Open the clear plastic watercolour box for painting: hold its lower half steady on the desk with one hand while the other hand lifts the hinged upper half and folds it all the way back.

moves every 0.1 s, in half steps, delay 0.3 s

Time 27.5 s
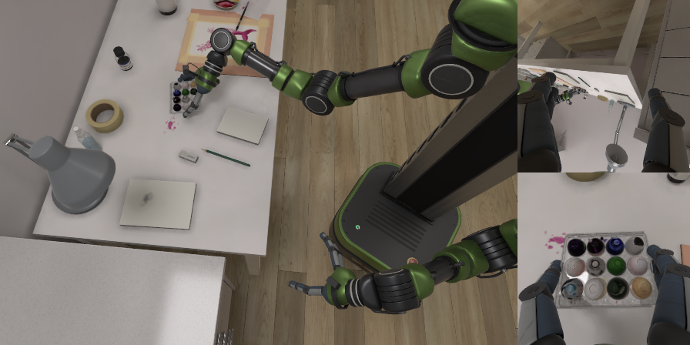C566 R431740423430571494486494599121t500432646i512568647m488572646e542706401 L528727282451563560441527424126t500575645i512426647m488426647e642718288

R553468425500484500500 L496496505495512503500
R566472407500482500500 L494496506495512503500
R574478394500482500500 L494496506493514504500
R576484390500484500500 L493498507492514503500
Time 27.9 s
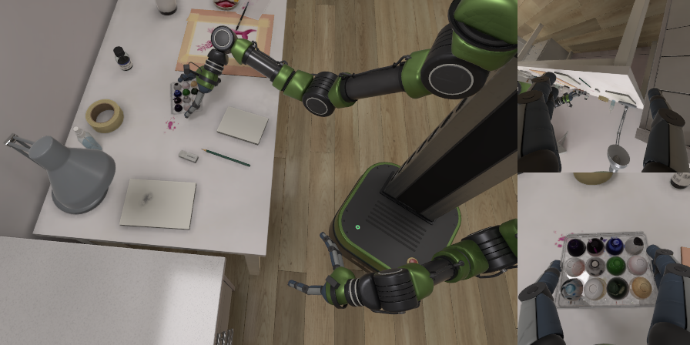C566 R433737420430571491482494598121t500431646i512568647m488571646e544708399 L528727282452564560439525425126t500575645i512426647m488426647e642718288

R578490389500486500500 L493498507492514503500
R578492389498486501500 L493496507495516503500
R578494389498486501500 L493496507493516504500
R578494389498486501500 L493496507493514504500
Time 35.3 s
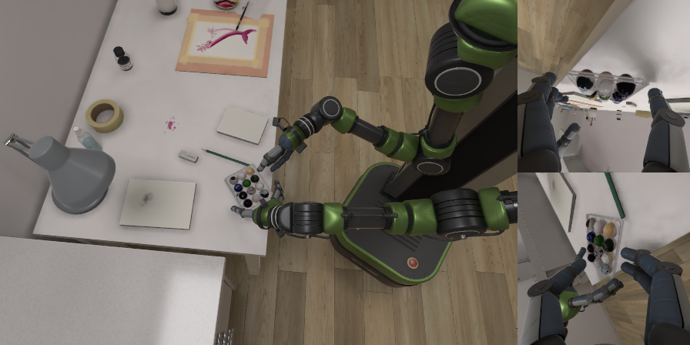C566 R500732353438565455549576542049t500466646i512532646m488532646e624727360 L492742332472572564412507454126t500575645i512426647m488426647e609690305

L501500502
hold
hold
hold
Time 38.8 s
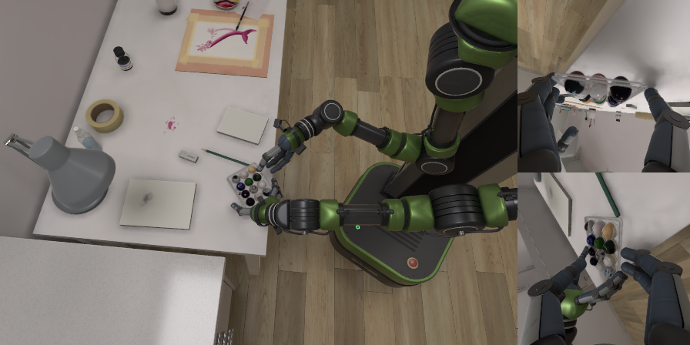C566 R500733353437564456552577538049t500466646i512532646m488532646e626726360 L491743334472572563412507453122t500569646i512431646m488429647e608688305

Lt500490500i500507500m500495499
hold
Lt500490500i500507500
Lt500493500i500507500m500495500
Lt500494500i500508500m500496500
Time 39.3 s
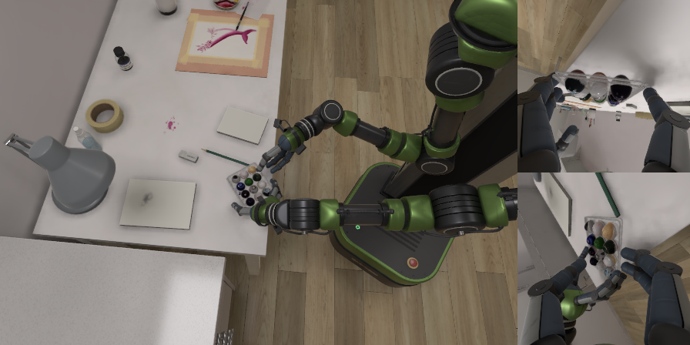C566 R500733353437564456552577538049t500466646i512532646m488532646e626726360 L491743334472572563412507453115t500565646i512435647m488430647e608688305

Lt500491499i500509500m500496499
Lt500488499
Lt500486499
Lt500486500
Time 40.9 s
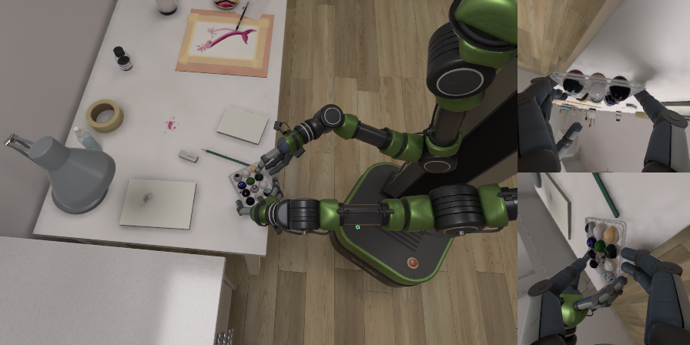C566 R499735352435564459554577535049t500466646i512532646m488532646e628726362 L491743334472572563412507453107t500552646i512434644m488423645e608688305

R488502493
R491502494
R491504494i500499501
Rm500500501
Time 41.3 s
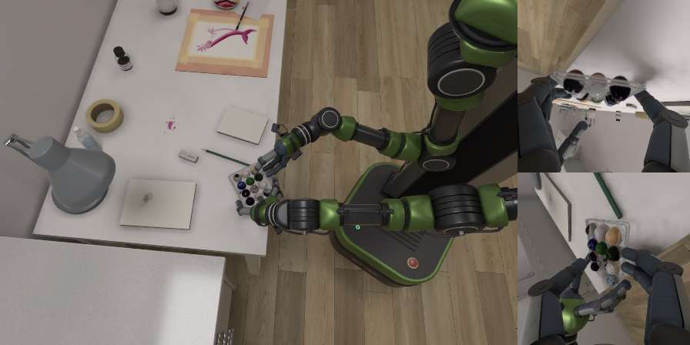C566 R497735351435564459554577535050t500466646i512533646m488532646e627726363 L491743334471572563412507453107t500553646i512434645m488423645e608688305

hold
Rm500500501
hold
hold
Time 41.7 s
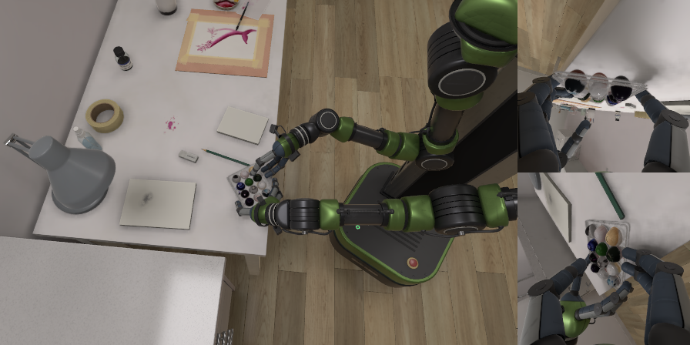C566 R495736350435565460554576535050t500466646i512534646m488533647e625726364 L491743333471572563412506452108t500554646i512436645m488423645e608688305

R497500502485500491500
R493498507470500484500
R490498511459500477500i500499501
R489498512454500473500
R489500512453500471500i500499501
R489500512453500471500
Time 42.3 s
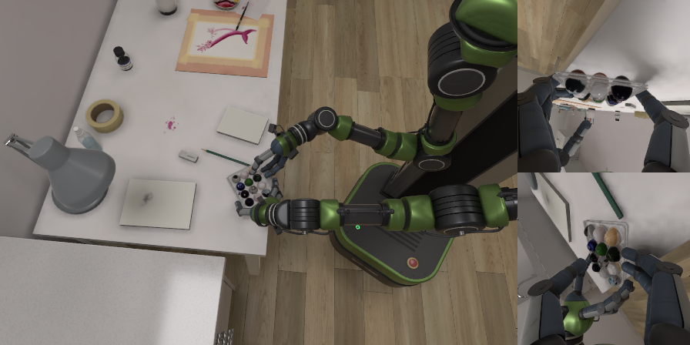C566 R495736351440564453560576526050t500466646i512533646m488534647e622727363 L491743333471572563412506452108t500555646i512436645m488423645e608688305

R489502512453500471500 Lt500500499
R490502511454500473500i500500501 Lt500501498
R494502509465500480500
Lt500494499
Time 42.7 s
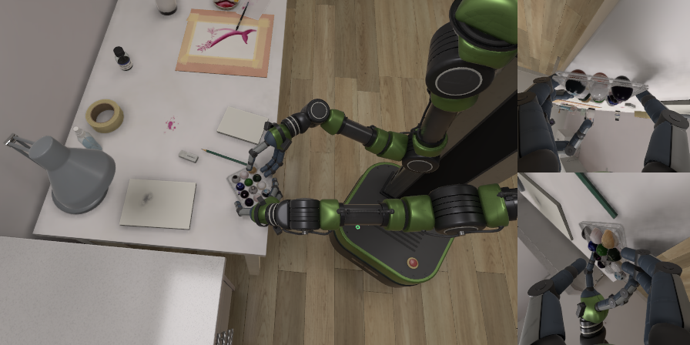C566 R493735353449560438571570508050t500466646i512532646m488533647e615729363 L491743333471572563412506452109t500556646i512437645m488423645e608688305

Ri500502501 Lt500489501
Lt500484502
R500500500498500501500i500503500
hold
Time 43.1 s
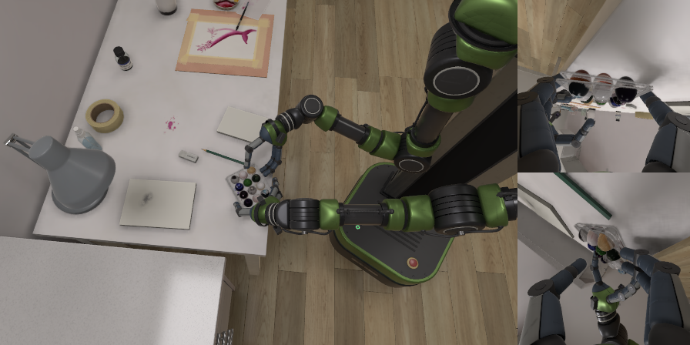C566 R493736354454554429577563499049t500466646i512531647m488533647e612730363 L491743334471572563412507453111t500560643i512441646m488423645e608688305

Lt500497502
Lt500496503
R503500501501500502500 Lt500493503
R512496500514500510500i500503501 Lt500488503
R522494497528500517500 Lt500484502
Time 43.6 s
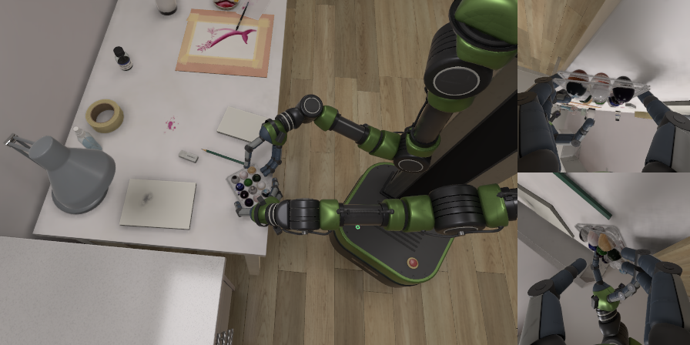C566 R492736354455554429577563498050t500466646i512532646m488533647e612730363 L491743333471572563412507452110t500559645i512439646m488423645e608688305

R528492496538500525500 Lt500481501
R530494495543500529500
R526496492546500530500i500499500
R522498490546500530500
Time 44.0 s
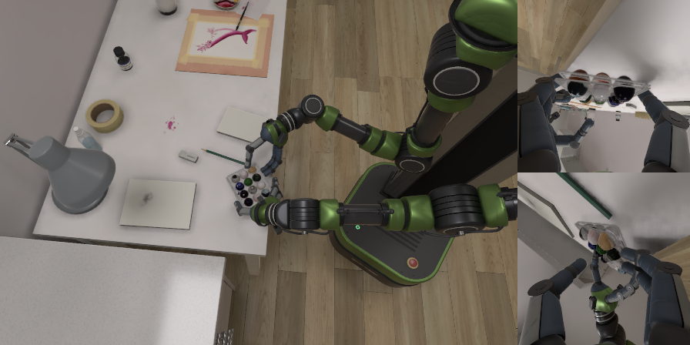C566 R494735354452557433574567504050t500466646i512534647m488533647e615729362 L491743334471572563412507453109t500556647i512437645m488423645e608688305

R516500487546500530500
R513500487545500528500
R511500491532500520500
hold
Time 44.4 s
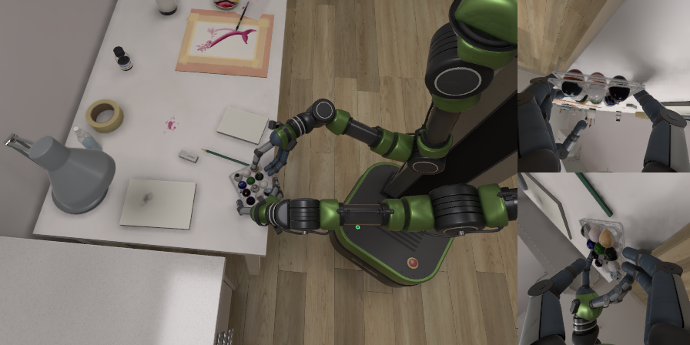C566 R497735353442563448563575521051t500466646i512534647m488533647e624727361 L491743334472572563412507453106t500551647i512433644m488423645e608688305

hold
R502498499
hold
hold
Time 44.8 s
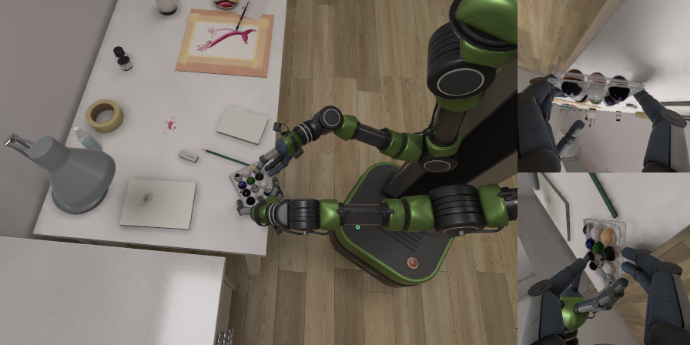C566 R498736352436565459555576534050t500466646i512534647m488533647e628726362 L491743334472572563412507453106t500551647i512433644m488423645e608688305

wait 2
R496498498
R491498494
R488498493
R488498493501500502500
R493494497499500506500
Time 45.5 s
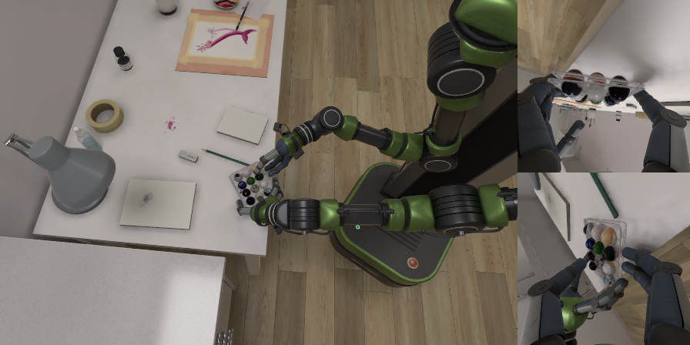C566 R498736352435565459555576534050t500466646i512534647m488533647e628726362 L491743334472572563412507453106t500551647i512433644m488423645e608688305

R499488498495498510500i500498500
R500480500492498513500i500497499m500499499
R500470500492498513500i500496499m500499499 Lt500507497
R497462499490498514500i500495499 Lt500510496
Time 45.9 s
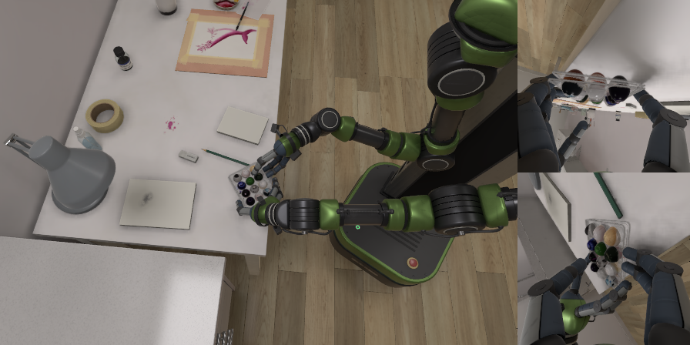C566 R496735351435564459555577534051t500466646i512535647m488533647e626726363 L491743333471572563412507453106t500552647i512433644m488423645e608688305

R495454496490498514500i500495499 Lt500511495
R492450495490498514500i500498500 Lt500505497
R488446493493498514500i500501500 Lt500496501
R483444492493498514500 Lt500487504
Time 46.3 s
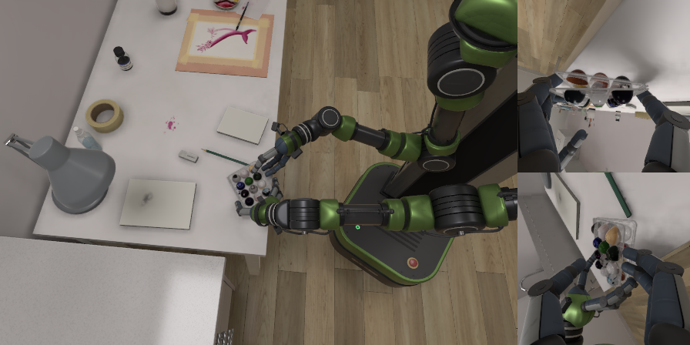C566 R496731350431558456548582531050t500466646i512533646m488533646e626726362 L491743334472572563412507453112t500561644i512440646m488423645e608688305

R478446488492498513500
R474450486 Lt500490503
R472456483496498505500 Lt500488503
R473466484 Lt500486503
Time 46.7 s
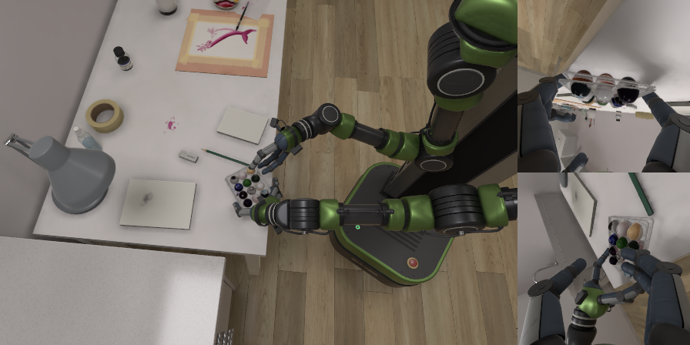C566 R493723349428550453542586528049t500466646i512533646m488533646e624727363 L491743334472572563412507453111t500561644i512442646m488423645e608688305

R474476486 Lt500484503
R482486490 Lt500484502
R491492494 Lt500486500
hold
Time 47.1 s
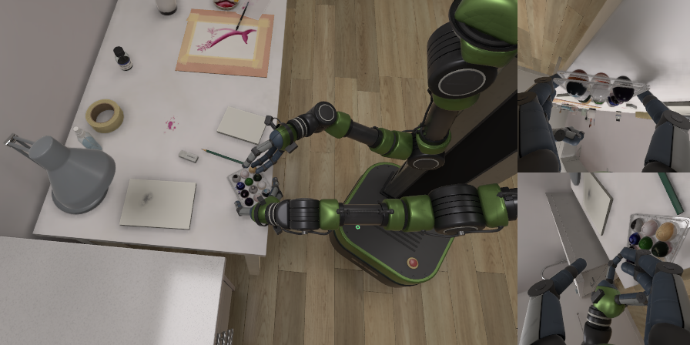C566 R489716347427547451539588526050t500466646i512533646m488533646e618728365 L491743334472572563412507453108t500555646i512437645m488423645e608688305

hold
hold
hold
R508502505
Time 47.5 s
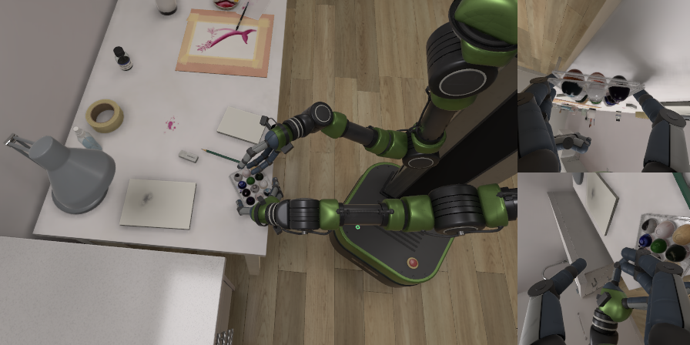C566 R487715346427547451539588526050t500466646i512533646m488533646e617729366 L491743334472572563412507453106t500551647i512433644m488423645e608688305

R517510508502500499500
R531522515504502495500
R545534521506502491500
R554550527508504487500
R557562529511506483500
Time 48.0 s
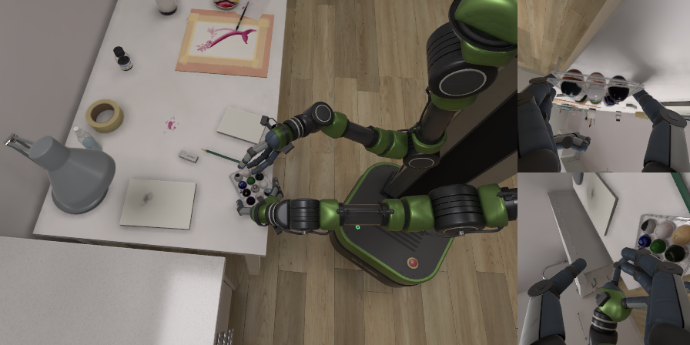C566 R487716346427547451539588526050t500466646i512533646m488533646e617729366 L491743334472572563412507453106t500550647i512432644m488423645e608688305

R549570523511506481500
R535570518513506480500
R520558509511506483500
R508542502508504487500
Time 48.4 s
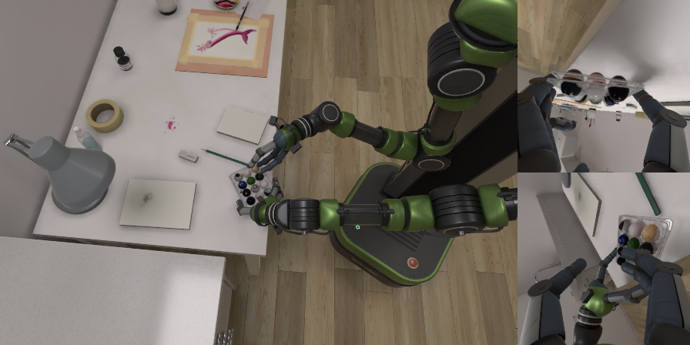C566 R496724350429555455546584530050t500466646i512533646m488533646e627726362 L491743334472572563412507453106t500550647i512432644m488423645e608688305

R499526498
R492512495
R488504493
R488500493
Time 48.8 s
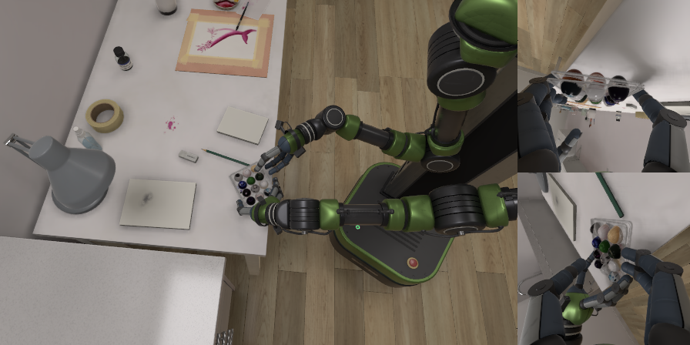C566 R499734352433563460554577533050t500466646i512533646m488533646e629725362 L491743334472572563412507453106t500550647i512432644m488423645e608688305

R491494494
R493486497498500504500
R495478496495500508500i500499501
R496472498494498509500
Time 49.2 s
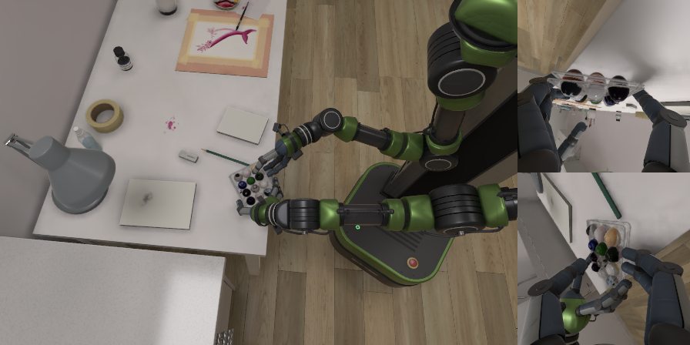C566 R497735351434564461555577533050t500466646i512534646m488533646e627726363 L491743334472572563412507453106t500551647i512433644m488423645e608688305

R496468498492496513500m500499501
R497468499493496514500i500497500
R499476498493496512500i500496500
R499484498i500495500m500497500
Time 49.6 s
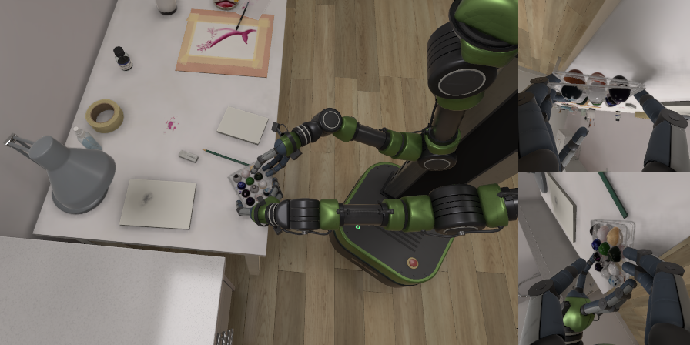C566 R496732351433562459553579532052t500466646i512536647m488534646e627726363 L491743333471572563412507452107t500552646i512434644m488423645e608688305

hold
Ri500494500
hold
hold
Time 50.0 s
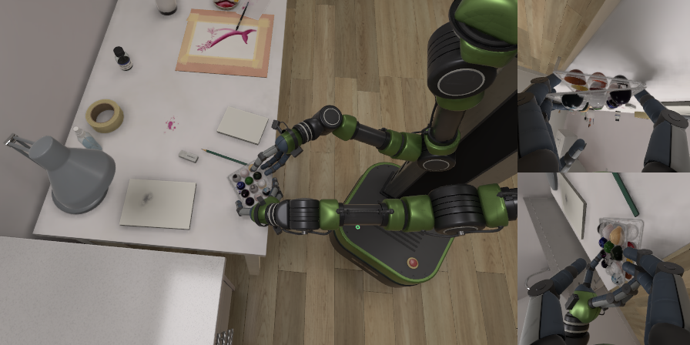C566 R496729350430557456548582530051t500466646i512535647m488534647e627726363 L491743333471572563412507452107t500553646i512434644m488423645e608688305

Ri500496499
Ri500496499
R496486498496498505500
R492466495493496512500m500501500
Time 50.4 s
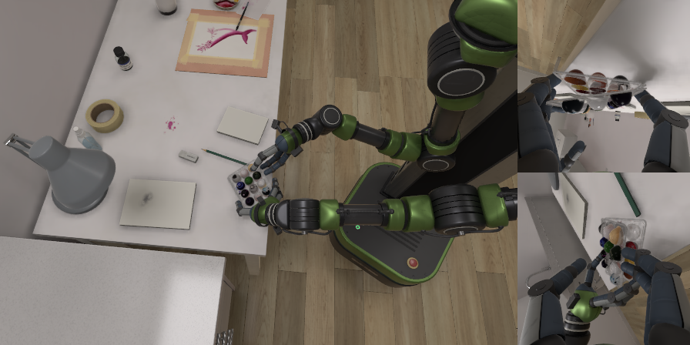C566 R496728350430557456548582530049t500466646i512533647m488532647e626726363 L491743333471572563412507452107t500553646i512434644m488423645e608688305

R485452491491496515500 Lt500504499
R478446488489496517500 Lt500506498
R474448486492498513500i500498500 Lt500507498
R471452485494498509500m500501500 Lt500501499m500501501
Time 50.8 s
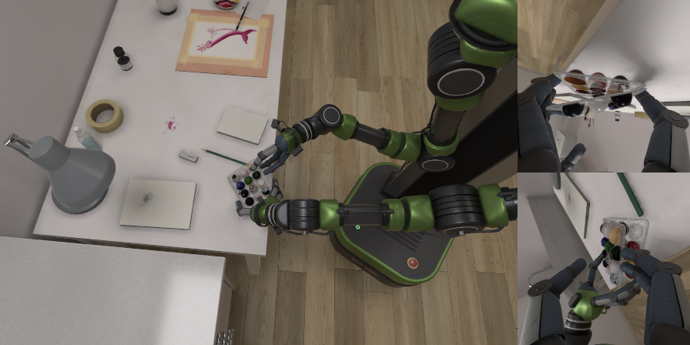C566 R495726350429554455546584529048t500466646i512532646m488531647e625726363 L491743333471572563412507452107t500553646i512434644m488423645e608688305

R471460485i500501500 Lt500494501
R473470484i500502500 Lt500486502
R480480487498498501500
R487490492i500502501
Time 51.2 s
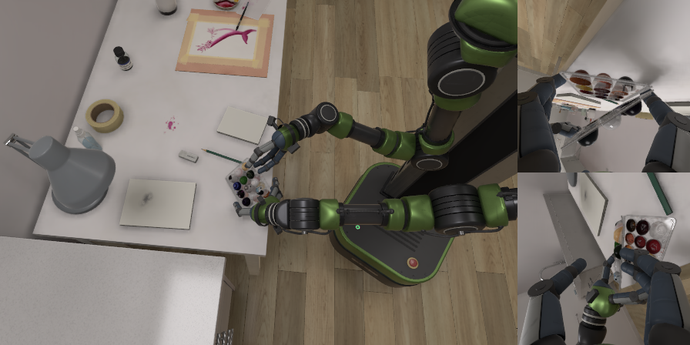C566 R490718348427548452540588526048t500466646i512531646m488532647e620728365 L491743334472572563412507453114t500563644i512441646m488423645e608688305

Ri500502501 Lt500492502
Lt500491503
Ri500501500 Lt500489503
Lt500487503
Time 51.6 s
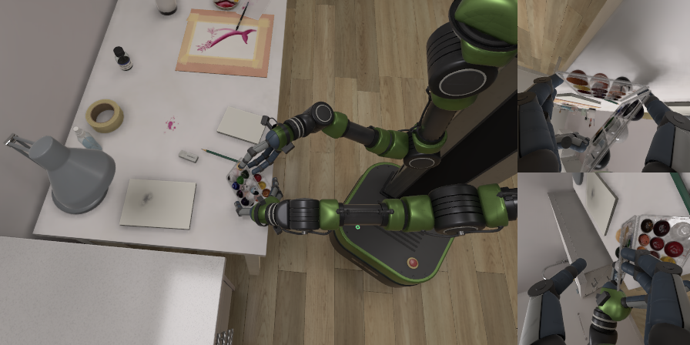C566 R487715346427547451539588526049t500466646i512532646m488533647e617729366 L491743334472572563412507453110t500558645i512437645m488423646e608688305

Li500504501
Lt500503502i500494500m500502500
Lt500514498i500494500m500514504
Ri500499500 Lt500525493m500520506
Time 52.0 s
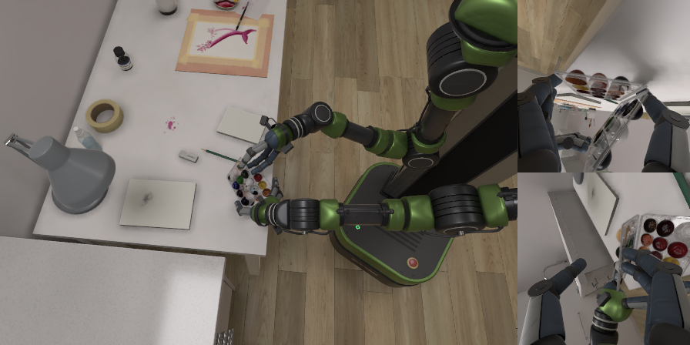C566 R487715346427547450539588526050t500466646i512534647m488533647e617729366 L491743334472572563412507453110t500556647i512435645m488423646e608688305

Lt500528490i500495500m500520506
Lt500521492i500496500m500519503
Lt500513495
Lt500510496i500496500m500509500
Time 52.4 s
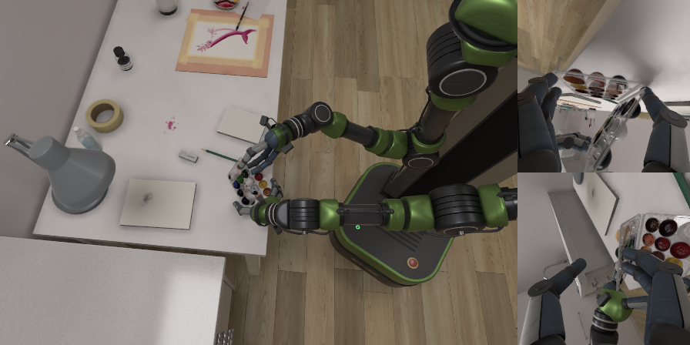C566 R487715346427547450539588526050t500466646i512534647m488533647e617729366 L491743334472572563412507453118t500566646i512428644m488434649e608688305

Lt500509495i500496499m500508499
Lt500510494i500495499m500508499
Lt500509494i500496499m500508499
Lm500507498
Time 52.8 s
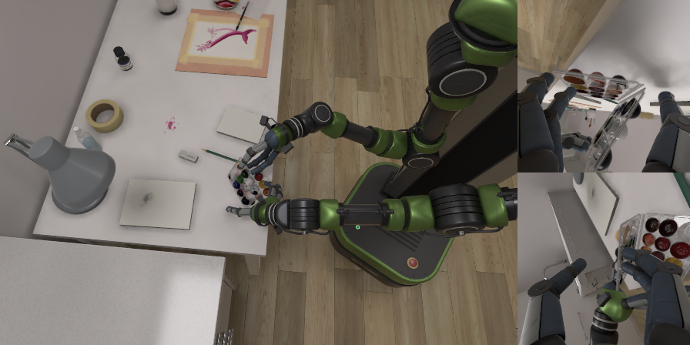C566 R487715346427547450539588526050t500466646i512534647m488533647e617729366 L491743334472572563412507453126t500590637i512422644m488452652e608688305

Lm500507498
Lm500506498
Lm500506498
Rt500501500i500499500m500499500 Lm500506498
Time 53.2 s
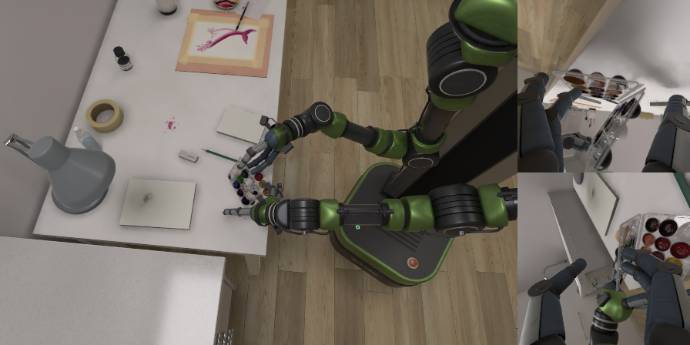C566 R487715346427547450539588526050t500466646i512534647m488533647e617729366 L491743334472572563412507453126t500599631i512418643m488461651e608688305

R501500502503500498500t500510500i500491500m500491500 L508496497496492498500
R499504503506498494500t500512500i500488500m500488500 L513496491491480494500
R497506502510498489500t500511500i500488500m500489500 L520500487486468490500m500501499
R496508501512498482500t500505499i500496499m500496499 L521506484483460489500
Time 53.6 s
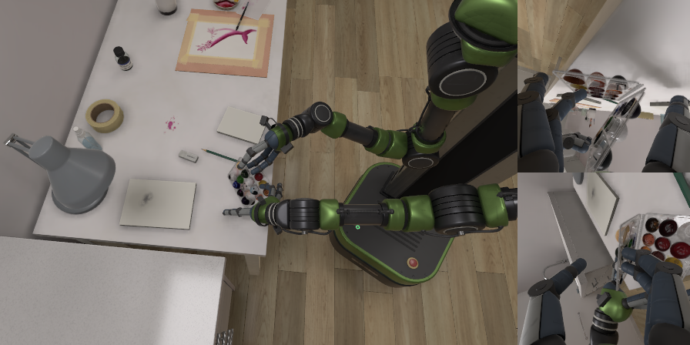C566 R487715346427547451539588526047t500468646i512532647m488531647e617729366 L491743334471572563412507452126t500600630i512418643m488470647e608689305

R493506497516498477500t500514495i500489497m500489497 L520508487482456488500
R491506494520496472500t500505499i500497499m500497499 L516508492481454489500
R485504491522496469500t500510497i500492498m500492498 L514510496485464491500
R478506488525496465500t500494503i500502502m500503502 L509510496490476495500m500500501
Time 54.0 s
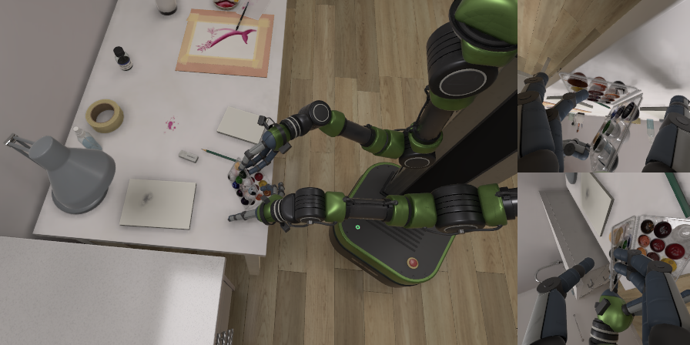C566 R486717346431554452544584531027t500478645i512522646m488522646e614729366 L493743332466578553421507439126t500600630i512418643m488471647e612694308

R471504485526496464500t500494502 Lm500501501
R464504481527496461500 L505512497496496498500m500502502
R457502478530496461500i500502500 Lm500503502
R452502474530496461500m500501500 L504512499m500505502
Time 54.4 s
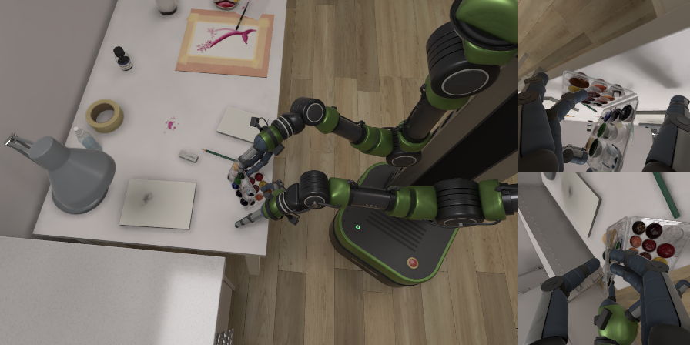C566 R484718344442570458557571542016t500484644i512517646m488517646e604731368 L495743331460582541434506425126t500600630i512418643m488469646e614696312

R459500477524496467500 Lm500507501
Lm500508500
Lm500509499
Lm500509498
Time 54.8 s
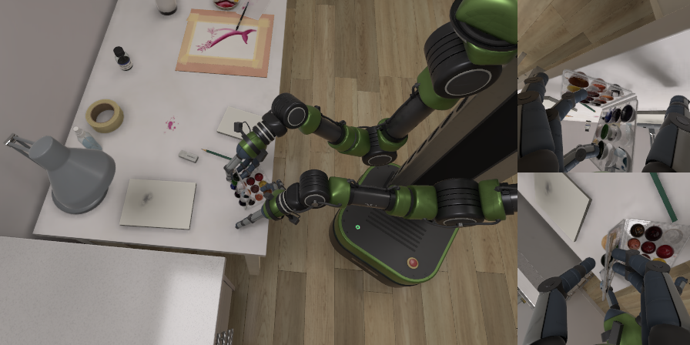C566 R476720341462588471569548554024t500479645i512520646m488520647e580729368 L495743330460582541435506424126t500600630i512418643m488469648e614696312

Lm500508497
Lm500506497
Lm500502498
Lm500496501
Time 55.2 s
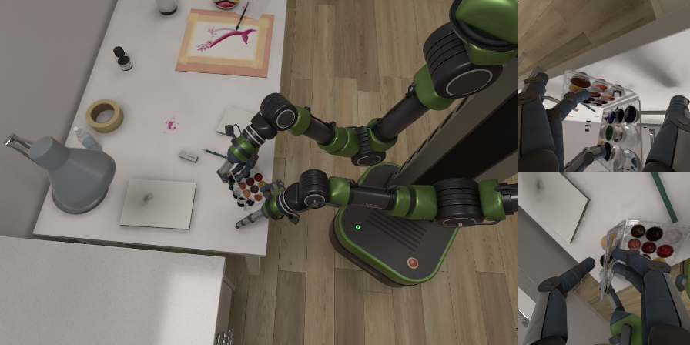C566 R475720340466590473571544555024t500479645i512520646m488520647e576728368 L495743331460582541435506424126t500600630i512418643m488474646e614696312

Rt500497500i500502500m500502500 Lm500490503
R496504498503500498500t500489500i500511500m500511500 Lm500490503
R490508495507498493500t500481500i500519500m500519500 Lm500490503
R483512492510496489500t500475500i500525500m500525500 Lm500489503
R481510489510494486500t500473500i500527500m500527500
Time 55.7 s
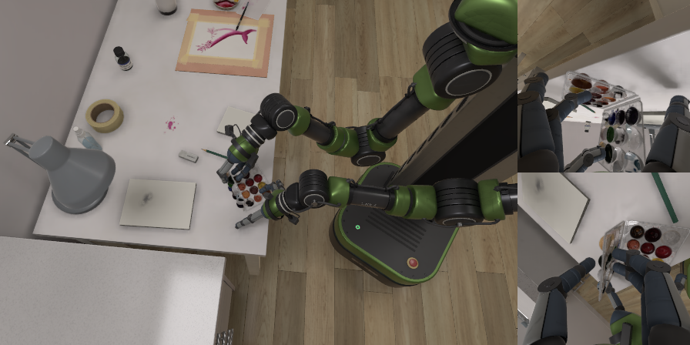C566 R475720340466590473571544555024t500479645i512520646m488520647e576728368 L494743330460582540435506424126t500600630i512418643m488475644e614696312

R479510490510494486500i500520500 Lm500492503
R480510491511494488500m500512499 Lm500493503
R481512493511494488500 Lm500494503
R481512493510494489500 Lm500495503
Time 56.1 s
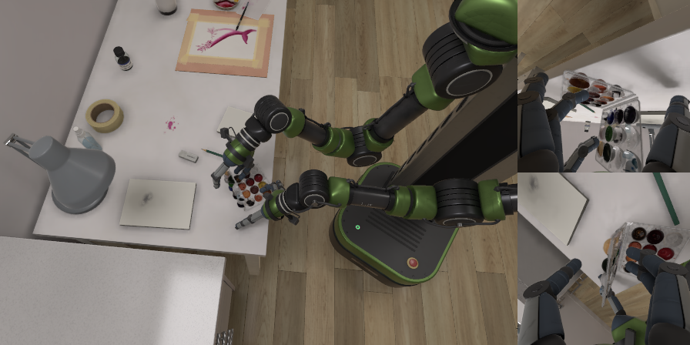C566 R473722339470593476572538558072t500454646i512544647m488544647e572727367 L494743330460582540435506424126t500600630i512418643m488472645e614696312

R481512493510496489500
R483514492510496489500 Lm500494503
R484516494510498489500 Lm500492503
R486518493510500489500 Lm500491503
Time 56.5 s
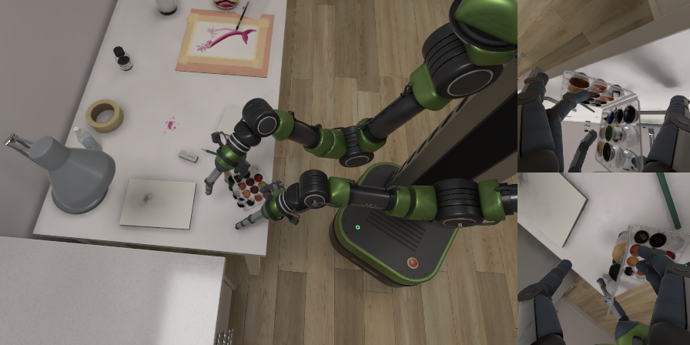C566 R469724337479596481572528563094t500444646i512555647m488555647e564725365 L494743330460582540435506424126t500600630i512418643m488472646e614696312

R485520495509500492500 Lm500489502
R488520496509500492500 Lm500488501
R488522496507500493500
R491522497507500493500 Lm500489500
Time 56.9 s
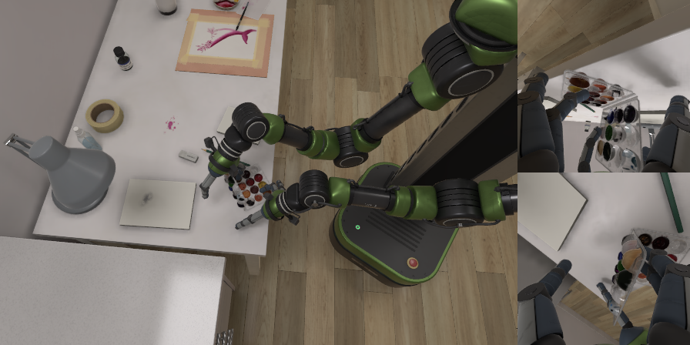C566 R467726336484598486573522565095t500444646i512555647m488556646e560723364 L494743330460582540435506424126t500600630i512418643m488472647e614696312

R491524497506500494500
R493524497506500494500 Lm500493500
R493526497504500495500 Lm500497501
R494526499 Lm500501502
